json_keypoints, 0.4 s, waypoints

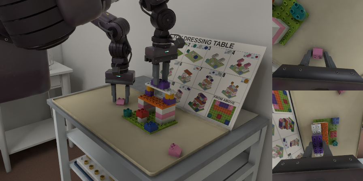R 545 -24 144, 0 0 -100, -100 3 0, 31. L 504 156 25, 0 0 -100, -62 79 0, 42. Base. Camera -60 -610 422, 60 72 -35, 77 -64 0
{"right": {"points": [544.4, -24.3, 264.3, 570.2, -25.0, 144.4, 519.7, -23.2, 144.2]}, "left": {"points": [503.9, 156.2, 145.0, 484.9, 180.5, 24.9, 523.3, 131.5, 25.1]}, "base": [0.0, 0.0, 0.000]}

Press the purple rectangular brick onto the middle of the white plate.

{"right": {"points": [543.6, -24.6, 251.4, 553.8, -24.7, 131.5, 533.8, -24.0, 131.4]}, "left": {"points": [503.9, 156.0, 145.4, 485.0, 180.5, 25.3, 523.4, 131.4, 25.4]}, "base": [-0.1, 0.0, 0.000]}
